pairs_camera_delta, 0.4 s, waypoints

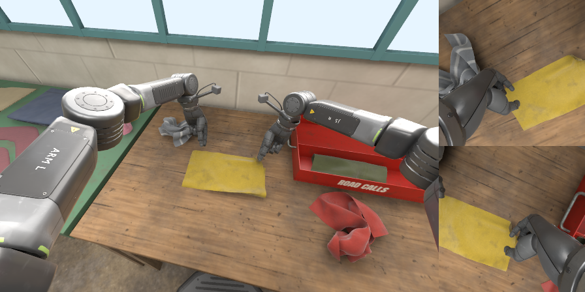R 146 38 650, -45 89 12, 16 -5 99, 13, tips 15 27 124, 15 67 125, 7 44 75, -10 40 66, -21 39 59. L -62 -12 694, 10 99 3, -16 5 -99, 14, tips 15 -27 125, 15 -67 126, 7 -44 74, -10 -40 66, -21 -39 60. Base. Head 4 46. Camera 1378, 0 -66 -75

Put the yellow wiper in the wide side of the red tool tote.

R: position x=+2 y=-23 z=-13 rotation rx=+0.0 ry=+0.0 rz=+0.0 grip=+1 thumb thumb_x=+0 thumb_y=+0 thumb_z=+0 index index_x=-1 index_y=+1 index_z=+0 middle middle_x=+0 middle_y=+0 middle_z=+0 ring ring_x=+0 ring_y=+0 ring_z=+0 little little_x=+1 little_y=+0 little_z=+0 | L: position x=+2 y=-23 z=-13 rotation rx=+0.1 ry=+0.0 rz=+0.0 grip=+1 thumb thumb_x=+0 thumb_y=+0 thumb_z=+0 index index_x=+0 index_y=+0 index_z=+0 middle middle_x=+0 middle_y=+1 middle_z=-1 ring ring_x=+0 ring_y=+0 ring_z=-1 little little_x=+0 little_y=+0 little_z=+0 | base forward=+0 left=+0 turn_left=+0.0 | head pan=+0.1 tilt=+0.0
